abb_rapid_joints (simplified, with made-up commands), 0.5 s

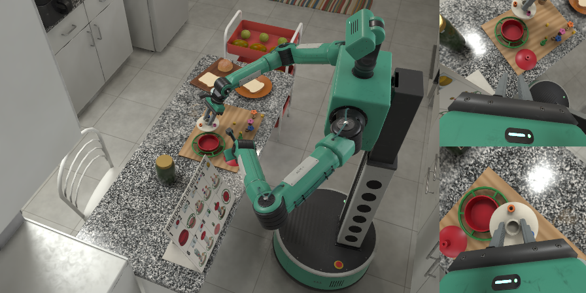R joints 59 28 -75 79 -118 58 2, 709 -96 94, 31 31 -90, 72 -69 1, 34. L joints 79 62 -101 125 -119 42 20, 510 182 200, 35 -45 -82, -79 -62 1, 22. Torso joints 714. Base. Camera 212 1365 1647, 19 -63 -75, -96 -27 -1
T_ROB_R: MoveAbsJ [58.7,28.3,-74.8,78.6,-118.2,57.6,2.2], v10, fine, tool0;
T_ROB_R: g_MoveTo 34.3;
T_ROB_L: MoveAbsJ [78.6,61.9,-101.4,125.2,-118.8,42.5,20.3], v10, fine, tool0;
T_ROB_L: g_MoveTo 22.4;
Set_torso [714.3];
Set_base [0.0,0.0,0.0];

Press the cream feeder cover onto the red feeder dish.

T_ROB_R: MoveAbsJ [61.7,23.4,-75.0,69.3,-97.5,63.5,-44.2], v100, fine, tool0;
T_ROB_R: g_MoveTo 28.2;
Set_base [-0.1,0.1,0.0];
